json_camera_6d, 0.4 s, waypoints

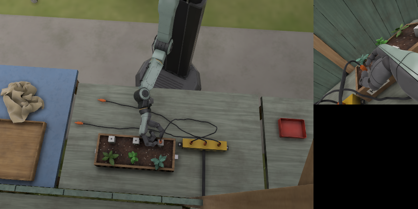R 17 190 1359, 75 66 5, -63 73 -25, 12, tips 23 34 129, 23 79 131, 8 53 87, -14 49 77. Base. Camera 1457, 0 -35 -94
{"arm": {"position": [0.017, 0.190, 1.359], "rotation": [0.198, -0.156, -0.968, -0.635, 0.732, -0.248], "gripper": 0.012, "thumb": [0.023, 0.034, 0.129], "index": [0.023, 0.079, 0.131], "middle": [0.008, 0.053, 0.087], "ring": [-0.014, 0.049, 0.077]}, "base": [0.000, 0.000, 0.000]}

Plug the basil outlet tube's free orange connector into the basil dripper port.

{"arm": {"position": [-0.073, 0.079, 1.363], "rotation": [0.425, -0.065, -0.903, -0.579, 0.747, -0.326], "gripper": 0.012, "thumb": [0.023, 0.035, 0.129], "index": [0.023, 0.078, 0.130], "middle": [0.008, 0.052, 0.089], "ring": [-0.014, 0.049, 0.079]}, "base": [0.000, 0.000, 0.000]}
